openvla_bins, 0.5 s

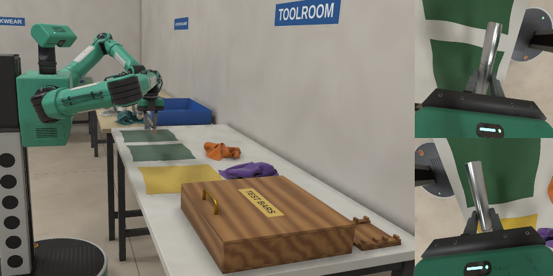R -249 -51 1735, -3 97 25, 96 -4 28, 28. L -359 -129 2045, -3 97 24, -96 3 -27, 28. Base. Camera 1378, 4 -97 -24

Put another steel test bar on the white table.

128 128 128 128 128 128 0 128 128 128 128 128 128 41 96 183 134
